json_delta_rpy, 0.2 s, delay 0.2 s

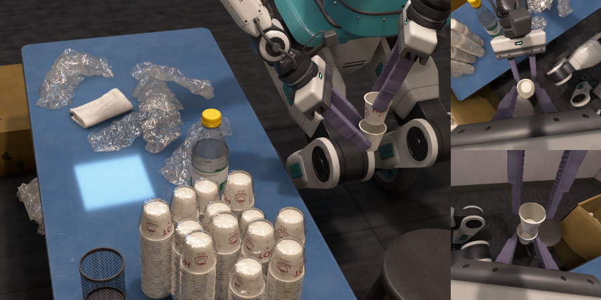R 347 -222 575, 36 64 -68, 87 -50 -1, 43. L 356 -208 670, -13 -23 -97, -86 50 0, 46. Camera 1278 -889 1387, -73 30 -61, 35 94 4

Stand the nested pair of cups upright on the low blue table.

{"right": {"position": {"x": -0.5, "y": 0.2, "z": -0.5}}, "left": {"grip": 0.35}}
